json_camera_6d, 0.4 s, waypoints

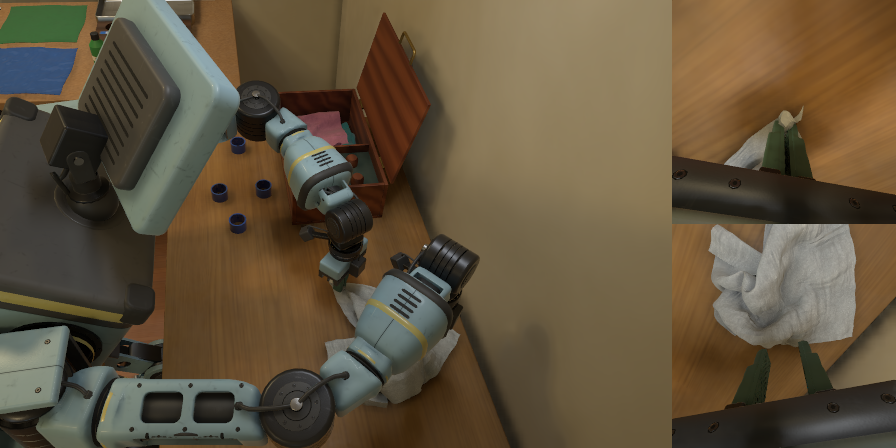R 156 200 952, -7 67 74, 55 -59 59, 34. L 8 133 1153, -8 67 74, 56 -58 58, 2. Base. Camera 959, 7 -66 -74
{"right": {"position": [0.156, 0.200, 0.952], "rotation": [-0.830, -0.449, 0.330, 0.553, -0.590, 0.588], "gripper": 0.034}, "left": {"position": [0.008, 0.133, 1.153], "rotation": [-0.823, -0.462, 0.330, 0.563, -0.585, 0.584], "gripper": 0.002}, "base": [0.000, 0.000, 0.000]}

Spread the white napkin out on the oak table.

{"right": {"position": [0.157, 0.199, 0.952], "rotation": [-0.830, -0.450, 0.330, 0.553, -0.590, 0.588], "gripper": 0.034}, "left": {"position": [-0.010, 0.123, 1.154], "rotation": [-0.829, -0.454, 0.326, 0.554, -0.589, 0.589], "gripper": 0.003}, "base": [0.000, 0.000, 0.000]}
